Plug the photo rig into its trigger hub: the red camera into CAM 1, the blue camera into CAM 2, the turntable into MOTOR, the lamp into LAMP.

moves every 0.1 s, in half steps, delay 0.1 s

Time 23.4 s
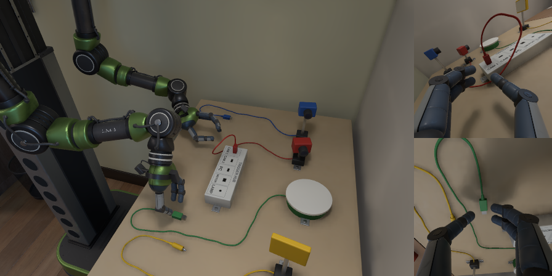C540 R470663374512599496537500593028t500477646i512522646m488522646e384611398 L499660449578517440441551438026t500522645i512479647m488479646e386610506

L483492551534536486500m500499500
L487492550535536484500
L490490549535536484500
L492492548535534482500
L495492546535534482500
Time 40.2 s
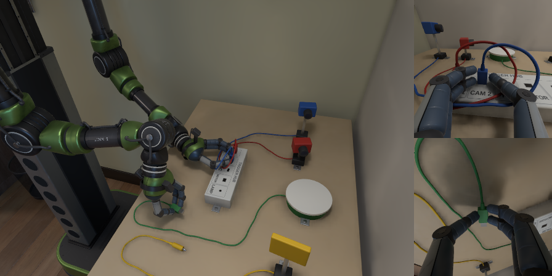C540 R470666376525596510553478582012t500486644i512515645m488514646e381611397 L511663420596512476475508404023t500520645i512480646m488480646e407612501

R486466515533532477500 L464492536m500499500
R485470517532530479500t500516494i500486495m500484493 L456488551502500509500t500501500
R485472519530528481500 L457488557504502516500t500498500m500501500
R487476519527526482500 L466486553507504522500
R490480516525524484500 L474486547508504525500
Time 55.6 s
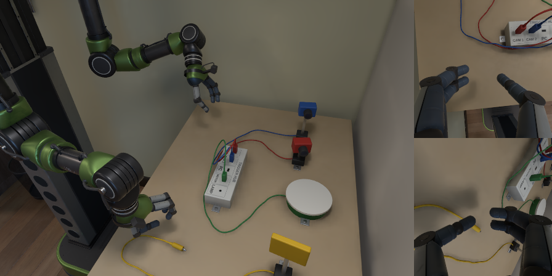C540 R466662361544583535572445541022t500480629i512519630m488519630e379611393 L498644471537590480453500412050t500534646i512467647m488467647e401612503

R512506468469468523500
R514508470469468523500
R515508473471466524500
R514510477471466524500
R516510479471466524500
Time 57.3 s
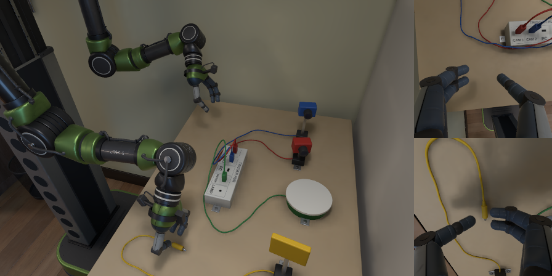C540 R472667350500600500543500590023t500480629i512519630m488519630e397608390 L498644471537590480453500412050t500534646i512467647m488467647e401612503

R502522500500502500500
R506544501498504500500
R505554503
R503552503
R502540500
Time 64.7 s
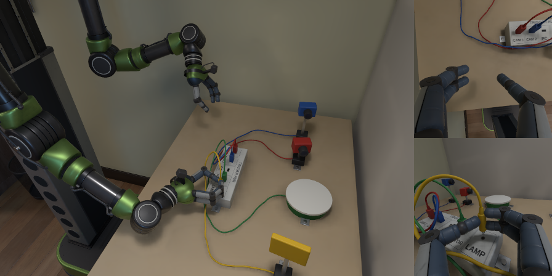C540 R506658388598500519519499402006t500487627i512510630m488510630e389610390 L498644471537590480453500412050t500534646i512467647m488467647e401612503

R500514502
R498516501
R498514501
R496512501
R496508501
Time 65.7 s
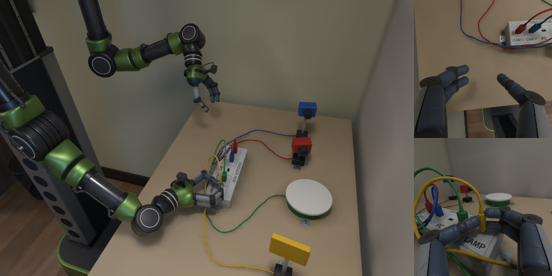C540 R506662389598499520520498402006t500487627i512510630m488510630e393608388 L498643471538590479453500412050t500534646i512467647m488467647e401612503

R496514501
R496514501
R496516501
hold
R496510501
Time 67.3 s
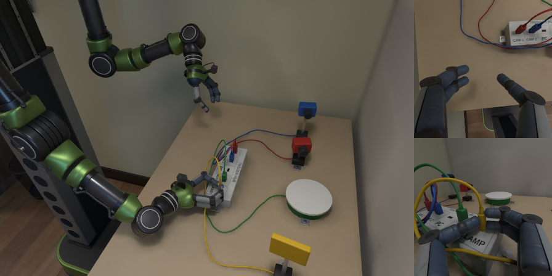C540 R506663389598500520520498402006t500487627i512510630m488510630e393608388 L498644471537590480453500412050t500534646i512467647m488467647e401612503

hold
hold
hold
R498496500
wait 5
Rt500513492i500488493
Rt500509495i500492495m500493496
Rt500501500i500501498m500501499
Rt500494503i500507500m500507501
Rt500493503i500508500m500508501
Rt500493503i500507501m500508501
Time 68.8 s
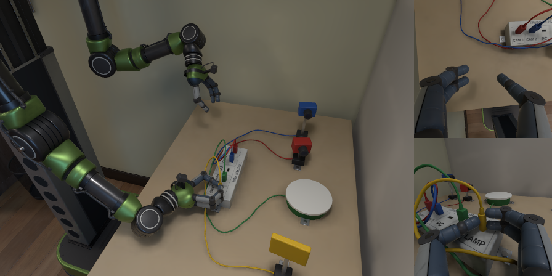C540 R506663389598499520520498402010t500486627i512513630m488512630e393608388 L498643471537590479453500412050t500534646i512467647m488467647e401612503

Rt500496501i500503500m500503500
Rt500499500
R494500499
R477496484t500501500
R459492467
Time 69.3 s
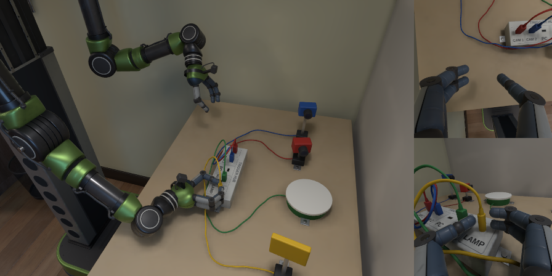C540 R505663389598500520520498402022t500480630i512518630m488518631e393608388 L498644471537590480453500412050t500534646i512467647m488467647e401612503

R448490454499502510500t500501500
R447488449501506521500
R452486453500510531500
R458486461500512539500
R461484465499514543500
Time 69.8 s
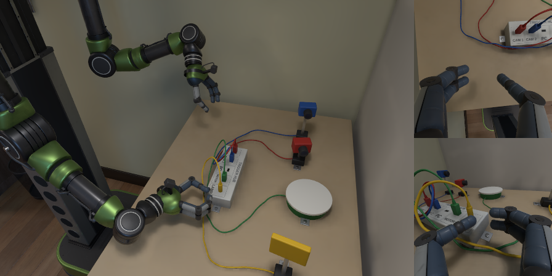C540 R496661379598512517517500401021t500481630i512518630m488518631e382611391 L498643471537590479453500412050t500534646i512467647m488467647e401612503

R461482467501514546500
R459480467500514548500
R456480468500514548500
R454478472500514548500
R451476475500514548500t500496500i500504501m500504500
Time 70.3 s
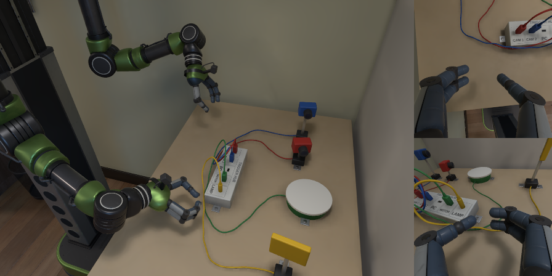C540 R488659372590543508508504400021t500481630i512518630m488518631e371612397 L498644471537590479453500412050t500534646i512467647m488467647e401612503

R450472479501514546500t500487500i500512501m500512500
R447470482500514548500t500486501i500514502m500514501
R444466486500514548500t500489501i500511501
R443464490500514548500m500506501
R439458495500514548500
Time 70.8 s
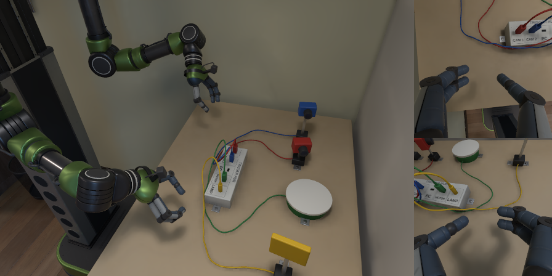C540 R477653368571570500497504400047t500467631i512531632m488531631e367612400 L498644471537590479453500412050t500534646i512467647m488467647e401612503

R440454501500514548500
R441452506499514545500
R446454509500512541500
R461466507499510529500
R478480505
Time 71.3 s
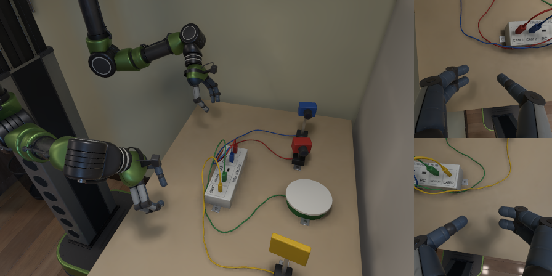C540 R465645368546588494487501401050t500466631i512533632m488533632e366612400 L498644471537590480453500412050t500534646i512467647m488467647e401612503

R491492504500502506500
R496496501
hold
hold
hold
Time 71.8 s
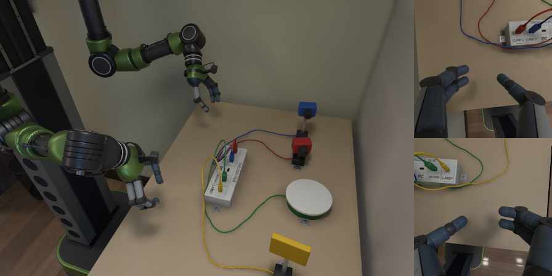C540 R464644368542590494485500401050t500466631i512533632m488533632e367612400 L498644471537590480453500412050t500534646i512467647m488467647e401612503

hold
hold
hold
hold
hold
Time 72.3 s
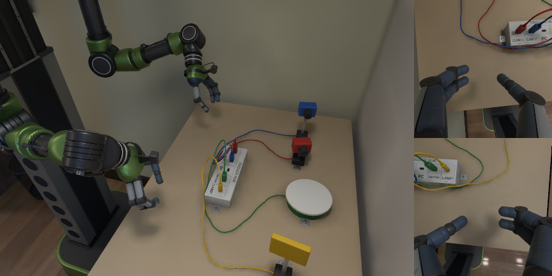C540 R464644368542590494485500401050t500466631i512533632m488533632e367612400 L498644471537590480453500412050t500534646i512467647m488467647e401612503

hold
hold
hold
hold
hold
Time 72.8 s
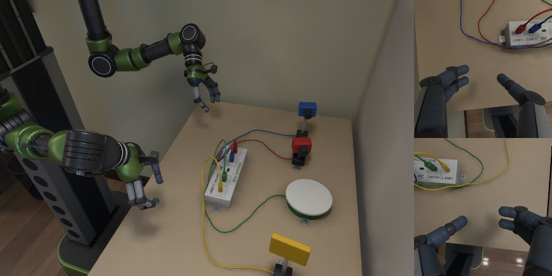C540 R464644368542590494485500401050t500466631i512533632m488533632e367612400 L498644471537590480453500412050t500534646i512467647m488467647e401612503

done
